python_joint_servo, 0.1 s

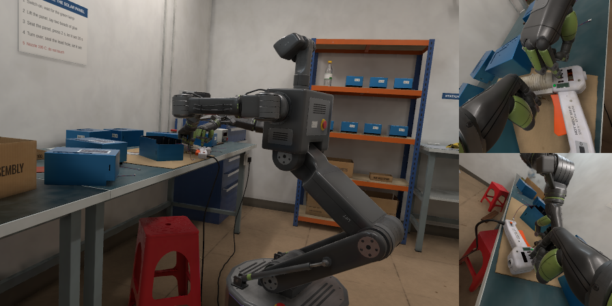R joints 70 22 -58 55 114 -75 -70, 573 -43 777, -2 35 -94, -4 94 35, 0, tips 21 44 80, 17 49 125, 6 43 75, -10 40 66, -22 39 60. L joints 87 26 -91 86 63 -57 42, 588 40 757, 1 0 -100, -90 43 -1, 0, tips 21 -44 80, 18 -46 124, 6 -44 74, -10 -40 66, -23 -39 60. Torso joints 228. Base. Camera -626 1286 965, 60 -79 -12, -79 -61 7
right.servo_j([1.221, 0.382, -1.015, 0.967, 1.992, -1.308, -1.219])
right.gripper.move(0.000)
right.move_thumb(0.021, 0.044, 0.080)
right.move_index(0.017, 0.049, 0.125)
right.move_middle(0.006, 0.043, 0.075)
right.move_ring(-0.010, 0.040, 0.066)
right.move_little(-0.022, 0.039, 0.060)
left.servo_j([1.511, 0.458, -1.591, 1.498, 1.100, -0.999, 0.732])
left.gripper.move(0.000)
left.move_thumb(0.021, -0.044, 0.080)
left.move_index(0.018, -0.046, 0.124)
left.move_middle(0.006, -0.044, 0.074)
left.move_ring(-0.010, -0.040, 0.066)
left.move_little(-0.023, -0.039, 0.060)
torso.move(0.228)
base.move(0.000, 0.000, 0.000)

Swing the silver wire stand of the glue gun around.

right.servo_j([1.217, 0.378, -1.019, 0.962, 1.988, -1.307, -1.223])
right.move_thumb(0.021, 0.044, 0.081)
right.move_ring(-0.010, 0.039, 0.067)
left.servo_j([1.511, 0.457, -1.591, 1.495, 1.101, -0.998, 0.730])
left.move_thumb(0.022, -0.044, 0.081)
left.move_index(0.017, -0.048, 0.125)
left.move_middle(0.006, -0.043, 0.074)
left.move_little(-0.022, -0.039, 0.060)
